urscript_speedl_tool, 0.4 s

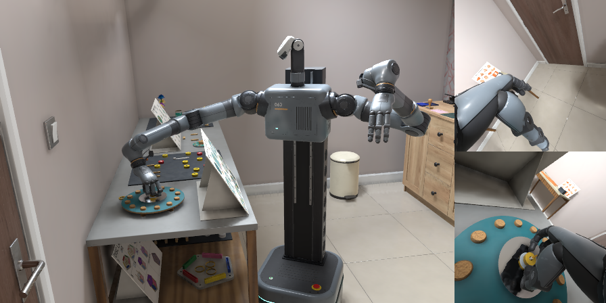R -360 697 1625, -1 100 0, 65 0 -76, 18, tips 17 22 108, 26 70 109, 6 44 75, -13 40 67. L 482 387 1337, 0 100 0, 40 0 92, 96, tips 17 13 122, 29 -106 123, 6 -107 125, -18 -107 121. Base. Camera 736, -2 30 95, 100 5 0

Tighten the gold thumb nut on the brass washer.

speedl(in_tool([-0.003, -0.003, 0.001, 0.00, 0.00, 0.08]), a=5) # right
rq_move(225) # right
set_thumb([0.000, 0.012, 0.000]) # right
set_index([-0.002, -0.013, 0.000]) # right
set_middle([0.000, 0.000, 0.000]) # right
set_ring([0.000, 0.000, 0.000]) # right
speedl(in_tool([0.000, 0.000, 0.000, 0.00, 0.00, 0.00]), a=5) # left
rq_move(0) # left
set_thumb([0.000, 0.000, 0.000]) # left
set_index([0.000, 0.000, 0.000]) # left
set_middle([0.000, 0.000, 0.000]) # left
set_ring([0.000, 0.000, 0.000]) # left
set_base([0.000, 0.000, 0.000])
